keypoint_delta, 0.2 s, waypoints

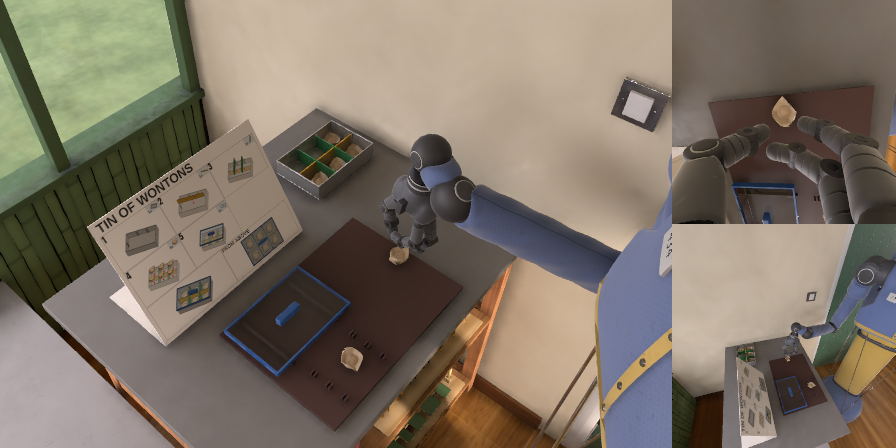R 148 1075 923, -12 99 6, 62 13 -77, 16, tips 0 -30 176, 15 27 178, -15 -10 160. Base. Camera 1171, 0 74 67, 100 0 0

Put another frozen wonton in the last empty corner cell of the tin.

R494517514511504482504499488t500500500i500500500m500500500 B500500500
